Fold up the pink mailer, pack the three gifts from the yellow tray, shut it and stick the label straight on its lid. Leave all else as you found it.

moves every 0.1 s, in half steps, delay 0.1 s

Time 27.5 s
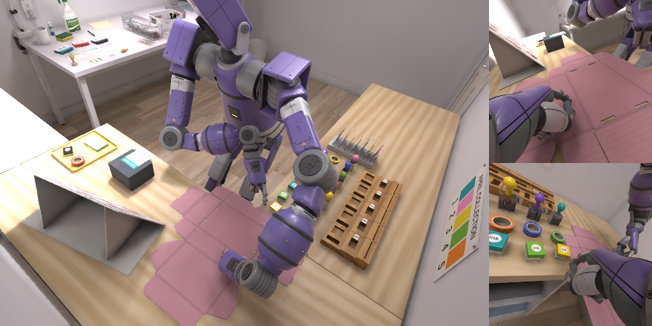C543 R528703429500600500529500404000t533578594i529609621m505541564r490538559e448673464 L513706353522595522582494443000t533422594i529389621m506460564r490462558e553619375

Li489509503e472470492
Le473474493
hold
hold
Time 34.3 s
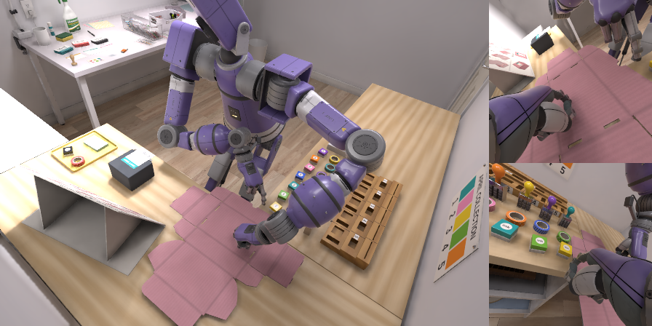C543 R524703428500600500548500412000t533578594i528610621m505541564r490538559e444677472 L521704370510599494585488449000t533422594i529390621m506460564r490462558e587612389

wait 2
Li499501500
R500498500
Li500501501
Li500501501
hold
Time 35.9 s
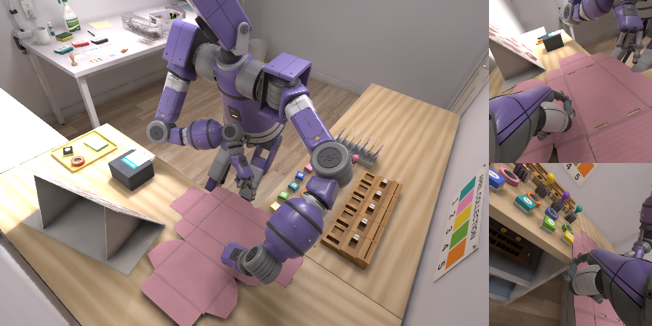C543 R512705433484597479560493420000t533578594i528610621m505541564r490538559e433675476 L514701354525595518583489445000t533422594i529390622m506460564r490462558e561616376

R493542493482488516500 L506534497
R496540490482488516500e497496497 L507532496i500499499
R497524494490492510500 L507528498i499500500
Li497502501
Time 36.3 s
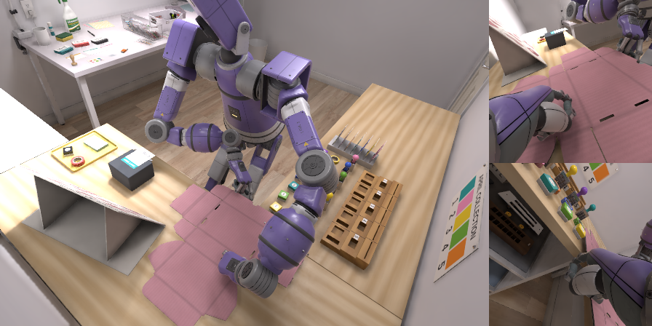C543 R510714431475590464568490428000t533578594i528610621m505541564r490538559e430675477 L513706352524595521583492445000t533422594i532387620m506460564r490462558e555622376

R500502500500500500500 L504522504i496504502
R500500500
Li495505502
Li494506502
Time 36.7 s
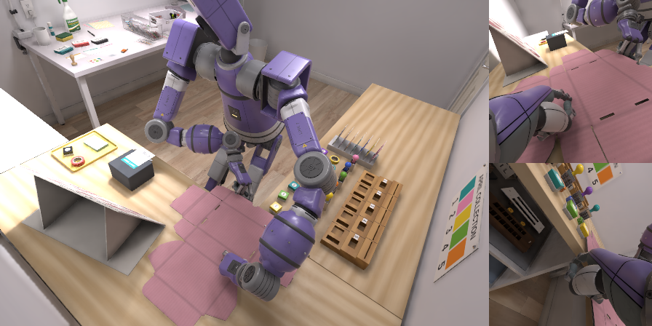C543 R510715431474589463569490429000t533578594i528610621m505541564r490538559e430675477 L513707351522595523583494445000t533422594i532386620m506460564r490462558e555623376

Li494507503
R500500497 Li493508503
R499500496 Li493508503
Li492509503
R499500499
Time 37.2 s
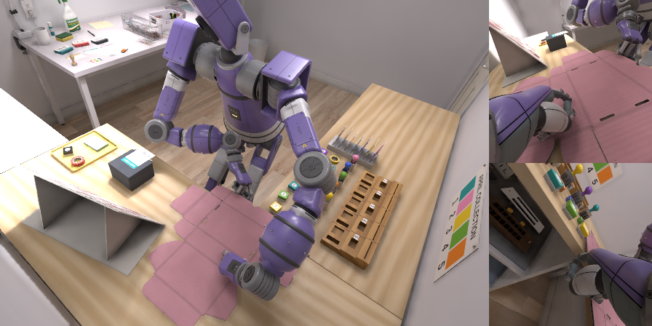C543 R510715431474589463569490429000t533578594i528610621m505541564r490538559e430675476 L513706352521595523583495445000t533422594i531387620m506460564r490462558e555623376

L506520500491500489500
L506522500i492508503
R497494494500506497500 Li492509503
R493486487498514493500
R491478486498516493500
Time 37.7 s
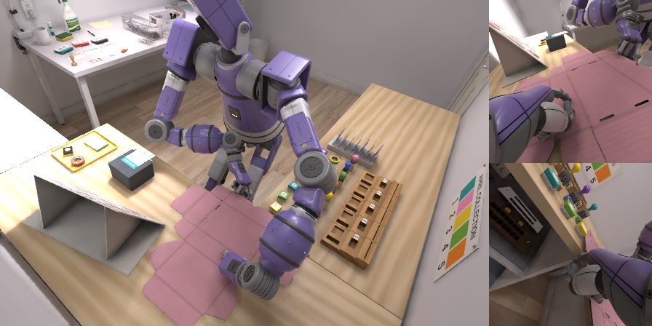C543 R510714430474590464567489427000t533578594i528610621m505541564r490538559e430675477 L513706352522595523583495445000t533422594i530387619m506460564r490462558e555623376

R493472487499512496500 Li492512505
R493460487500504497500 Li492513505
R490444485503500497500m500500502e494486475 Li493511504
R484430479506496500500e489478459 Li493513504
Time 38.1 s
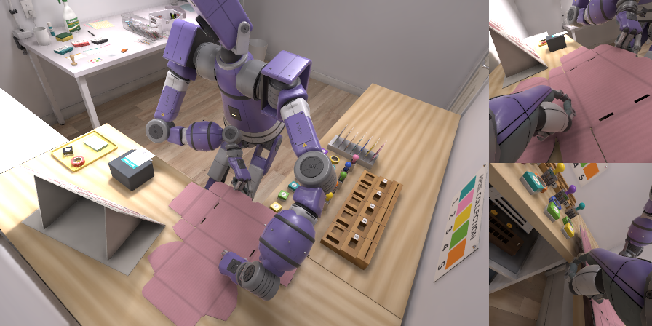C543 R509706429476590464562486423000t533578594i528610621m505540563r490538559e431675477 L513706352521595523583495445000t533422594i529388620m506460564r490462558e555623376

R480418469510492501500e485470452 Li493513505
R481432471508492500500e486472459 Li493514505
R490464482506496500500m501501502e493484479
Re498496493 Li493513504
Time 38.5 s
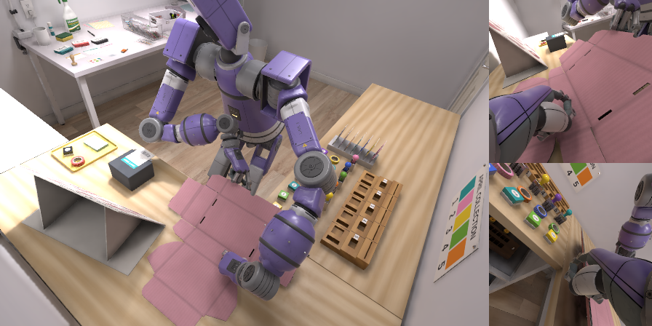C543 R506691425478592468566490426000t533578594i528610621m505540564r490538559e428669468 L513706352521595523583495445000t533422594i529388621m506460564r490462558e555623376

R497500494
Li493514504
R488482486501498499500m499500499 L507524498
R474448469503494500500i499500501 Li493514504
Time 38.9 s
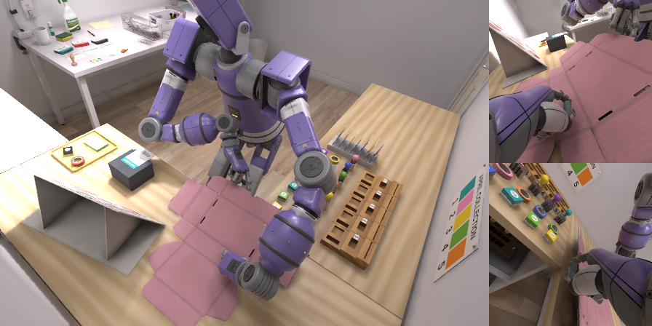C543 R505691425478592468567491426000t533578594i530610621m506540565r490538559e428669468 L513706352521595523583495445000t533422594i529388621m506460564r490462558e555623376

R464426454506492500500 Li493515504
R458418443507492501500i497498501
R455422437504494501500i497499500e468442455 Li493516504
R453430433
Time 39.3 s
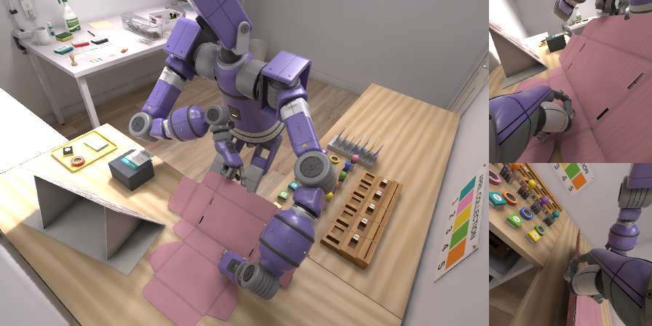C543 R498675415479593470571493430000t533578594i530611621m505540564r490538559e423661461 L513706352521595523583495445000t533422594i529389621m506460564r490462558e555623376

R452442432497502500500i498498501
R452454432494506500500i498498501 Li493517505
R453466433494510500500
R456478436494510500500
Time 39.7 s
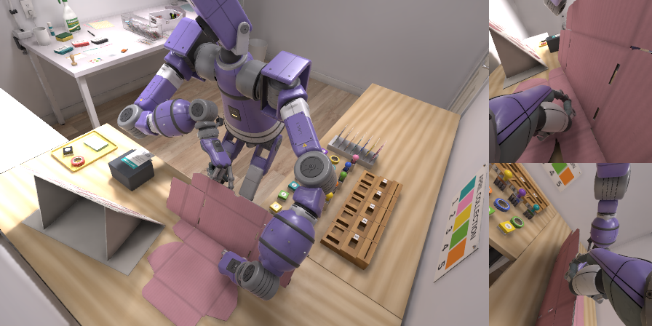C543 R487663399478592468569492429000t533578594i529609622m505540564r490538559e416650455 L512706352521595524583495445000t533422594i529389621m506460564r490462558e555623376

R459486439494508500500
R464492448496506499500 Li493518505
R475498465
R488500480
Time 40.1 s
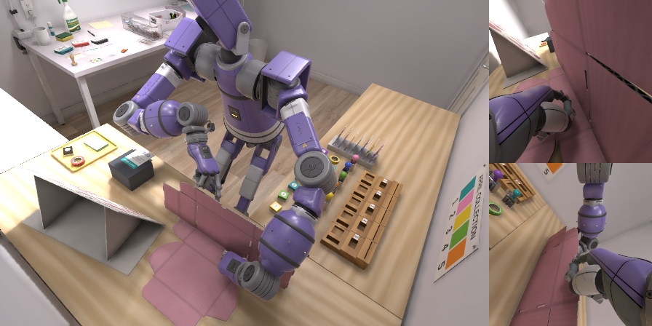C543 R480660389477592467566490426000t533578594i528609622m505540564r490538559e414648455 L512706352521595524583495445000t533422594i528390621m506460564r490462558e555623376

R497502494500502500500i499500499 Li494517504
Ri499501499
hold
Ri499500500
Li495516504
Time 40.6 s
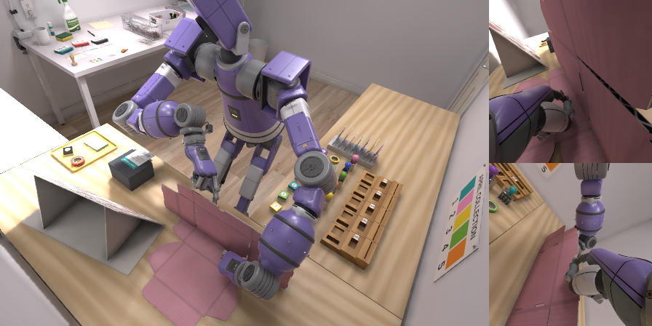C543 R479660388477591467566489426000t533578594i528609621m505540564r490538559e414648455 L512706352521595523583495445000t533422594i528391622m506460564r490462558e555623376

R501502496
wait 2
Li494515504
Ri500501500
R504504501
R522508529500498500500i500500501
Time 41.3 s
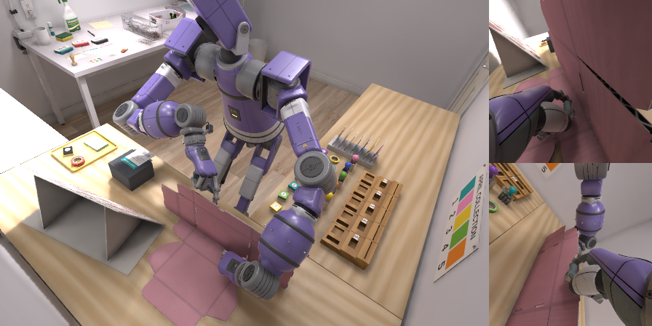C543 R480661388477591467566489426000t533578594i528609621m505540564r490538559e414648455 L512706352521595523583495445000t533422594i529391622m506460564r490462558e555623376

R542512560501496501500i500501500e511514503 L510522498
R552522573506494500500e517518503 L506508500
R552532573510492498500e521526504 L500492500i495515504
R549542570508494497500e524536509 L499474501489498492500
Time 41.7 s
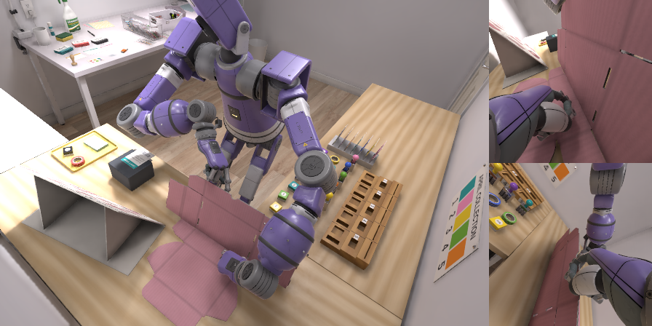C543 R488664401479592468569491428000t533578594i528610621m505540564r490538559e416651456 L512705353523595523583493445000t533422594i527393623m506460564r490462558e555622376

R548548568507498496500i500499500e527540518 L500458508486496497500i498511502
R545550566506500497500e527540521 L510442524485498505500i502495499
R539550557e526536522 L522440538480498509500i504486496
R535554547506500497500e519534527 L531464552478500512500i504486496
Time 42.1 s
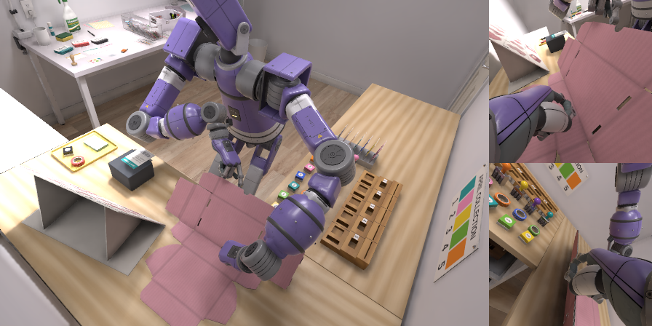C543 R499676417481594472570493429000t533578594i528609621m505540564r490538559e423661460 L514694357521597511584488448000t533422594i526399624m506460564r490462558e571611379

R530552540510500493500 L532496559479500513500i503492497
R523558536515500490500 L525530555480500512500
R520562531518500487500 L516548544483500512500
R518566528521500487500 L509542525490500507500i500499500
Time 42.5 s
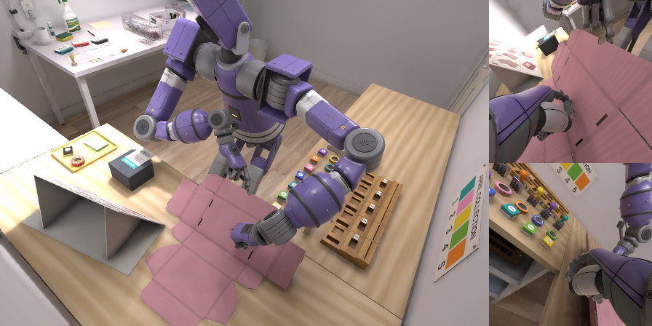C543 R505687425486597480569495428000t533578594i528609621m505540564r490538559e425666466 L519696366513599497585487450000t533422594i529391621m506460564r490462558e584610387

R519570527518502487500 L503530511
R519574527501512496500 L500524503
R519570527487520504500e526538550 L500522503
R513542518487514504500
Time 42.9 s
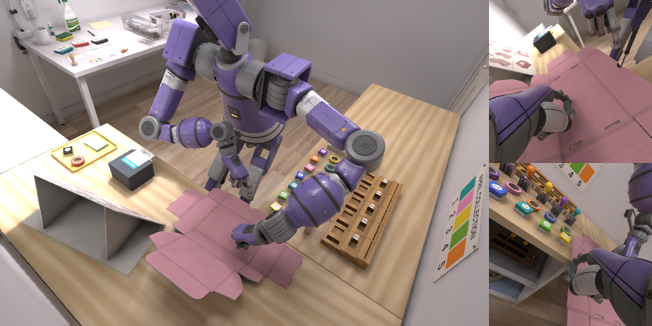C543 R509702431491599487565496424000t533578594i528609621m505540564r490538559e427672476 L520703369511599494586488450000t533422594i529390621m506460564r490462558e586612389

R504512507
L500502500
hold
hold
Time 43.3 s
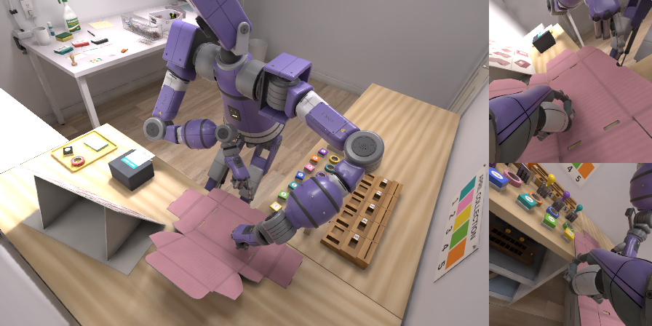C543 R510706433489598483562493422000t533578594i528609621m505540564r490538559e429675480 L520704369510599494586488450000t533422594i528390621m506460564r490462558e586613388

Li501501500
R500498500
R499498501 L500502500
Li500501501
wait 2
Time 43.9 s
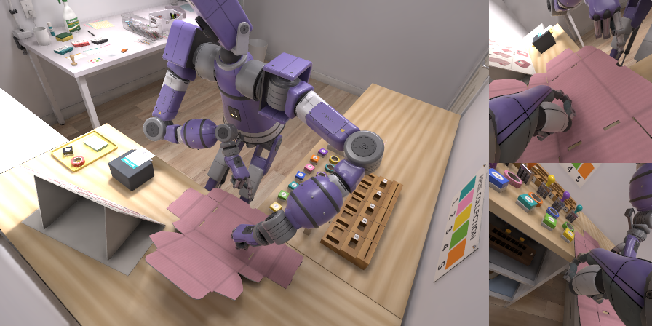C543 R510705433489598483562493422000t533578594i528609621m505540564r490538559e429675480 L520704369510599494586488450000t533422594i529390621m506460564r490462558e586613388

R499516496490500507500 L503510500
R496530493480500515500 L504518499
R496536493476500516500 L506526497
R496532493478498515500 L504530499497502497500
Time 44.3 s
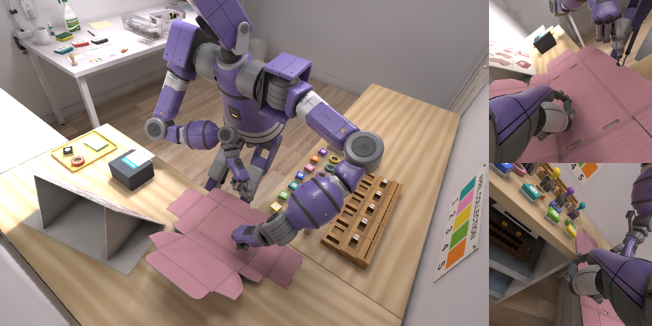C543 R509709432482595474562490422000t533578594i528609621m505540564r490538559e430676481 L520704369509600495586490450000t533422594i529389621m506460564r490462558e586613388

R497520494487498510500 L504530501
hold
Li499503501
L504526501
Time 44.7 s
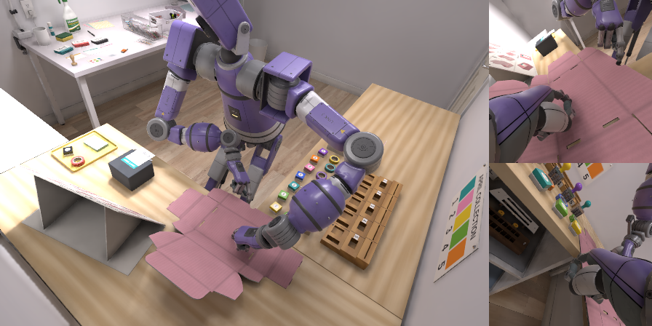C543 R509713431477591466564488424000t533578594i528609621m505540564r490538559e431677483 L520705368505600497586494449000t533422594i530389621m506460564r490462558e586614388

R497500497 Li498503501
R491498489499502499500 Li498504502
R485496480499504499500e490492490
R490488485500506497500
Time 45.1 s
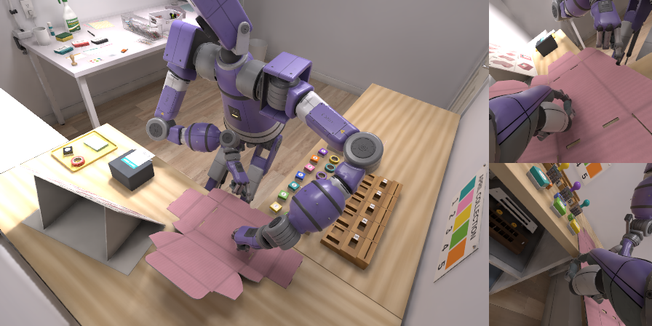C543 R508712429477591466563487423000t533578594i528609621m505540564r490538559e430677483 L520705368505600497586494449000t533422594i529389621m506460564r490462558e586614388

R496478493503508494500 Li498505502
R499470496505510491500
R497466492507514490500i499502500
R494464486507514487500 Li498505502
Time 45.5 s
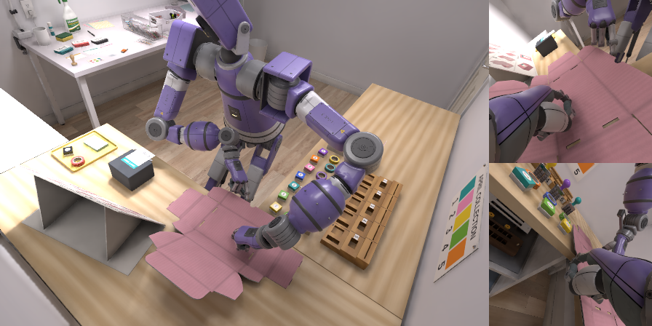C543 R507707428480594471556487418000t533578594i531607622m505540564r490538559e431677482 L520705369505600497586494449000t533422594i529389621m506460564r490462558e586614388

R491462480507514487500i497504499
R487462476505512491500i497503499 Li499506502
R482466472503508494500e495490479 Li499507502
R480470466506506494500i496504498
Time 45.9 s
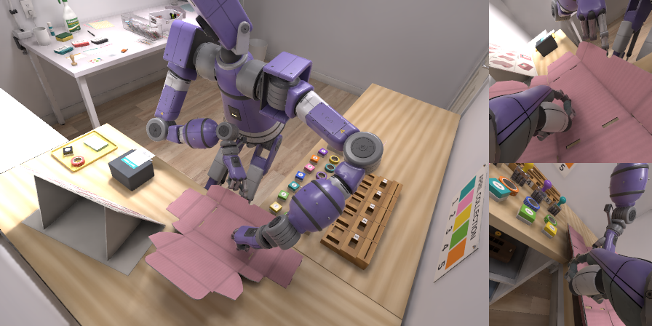C543 R506700426484596476550487414000t533578594i532607623m505540564r490538559e431677480 L520705369505600497586494449000t533422594i529389621m506460564r490462558e586614388

R475476462508504494500i495504498 Li499507503
R474482461507504496500i495505498 Li499507503
R474490461508502494500i495506498 Li499508503
R474496458511502491500
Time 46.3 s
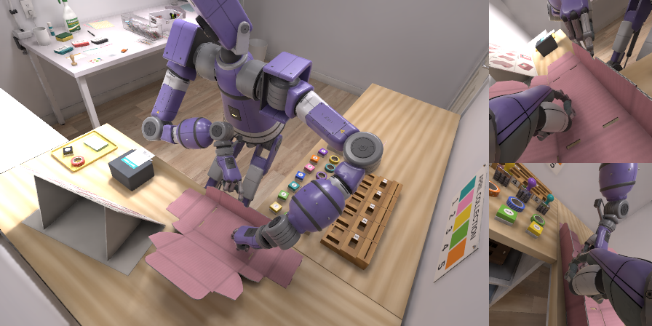C543 R501695418488598483549491413000t533578594i529608622m505540564r490538559e428673475 L520705369505600497586494449000t533422594i529389621m506460564r490462558e586614388

R471504455515502490500i496506498
R471510458517500488500
R474514461517500488500e477482486
R477514469514496491500i497505498 Li498508503
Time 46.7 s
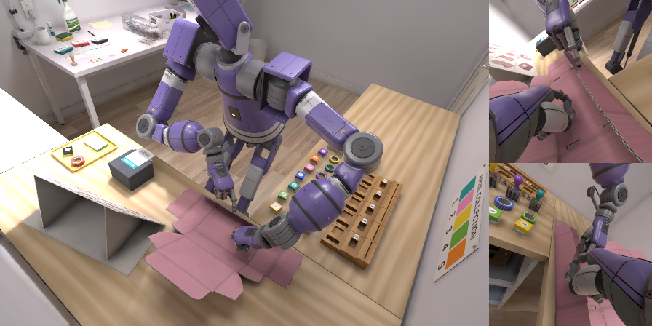C543 R496697412495600493549496413000t533578594i528610621m505540564r490538559e425670473 L519705369505600497586494449000t533422594i529389621m506460564r490462558e586614388

R483510478511494494500i497504498 Li498509503
R496498496507492496500
R506486511504490499500 Li499509504
R516484527501486501500i498501499
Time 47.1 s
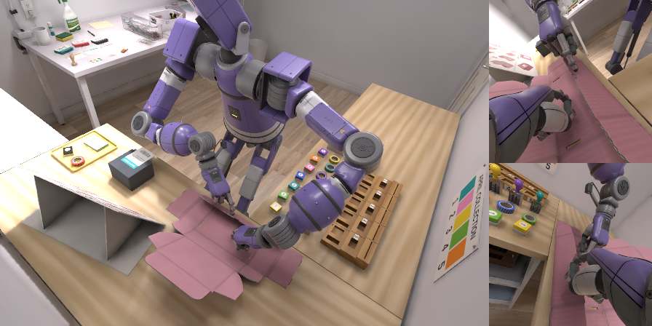C543 R495697410500600499555499416000t533578594i527613620m505540564r490538559e421667471 L519705369505600497586494449000t533422594i529389621m506460564r490462558e586614388

R522488535501484501500
R525496538501486501500i500501500
R523494539500490500500
R509462542500504500500i501500500 Li498509503
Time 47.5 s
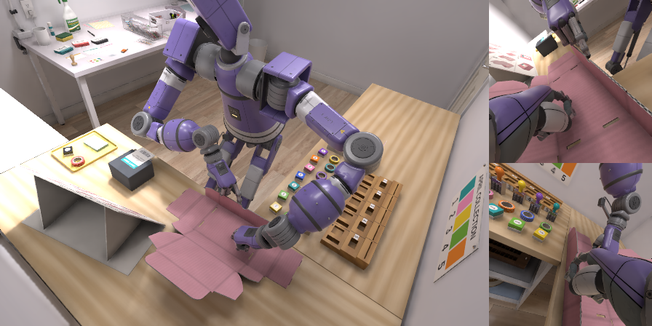C543 R500694418499600500564500423000t533578594i526614619m505540564r490538559e421667471 L519705369505600497586494449000t533422594i529389622m506460564r490462558e586614388

R487430540501518499500i502496502
R454436522501524499500
R424462499501526501500e458480518 Li498509502
R411484483501528501500e448476531
